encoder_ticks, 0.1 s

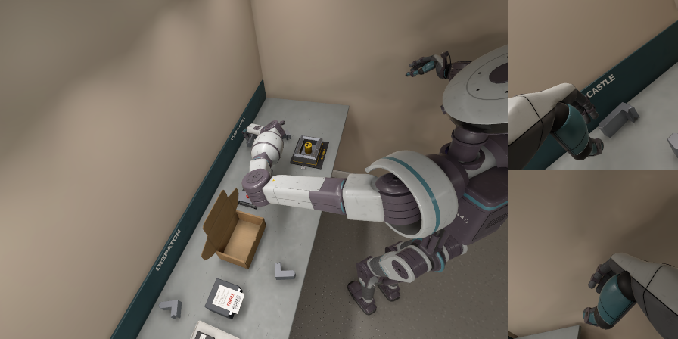R joints 45 94 -47 132 21 -49 149, 612 -437 368, 72 44 -54, 53 -85 0, 42, tips 22 27 153, 34 90 154, 9 89 154. L joints 72 44 -81 80 13 -66 91, 875 376 93, 30 19 -93, -77 -52 -36, 44, tips 21 -26 153, 33 -90 155, 9 -90 155. Torso joints 564. Base. Camera -244 632 1204, 63 -12 -77, -38 -91 -17
2559,3116,1514,3544,2288,1485,3747,42,22,27,153,34,90,154,9,89,154,2864,2546,1123,2955,2191,1293,3085,44,21,-26,153,33,-90,155,9,-90,155,564,0,0,2048

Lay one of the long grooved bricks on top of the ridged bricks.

2559,3117,1513,3545,2287,1486,3749,42,21,26,153,34,89,154,9,90,154,2876,2500,1115,2893,2185,1238,3118,44,21,-25,153,33,-90,155,9,-90,155,564,0,0,2048
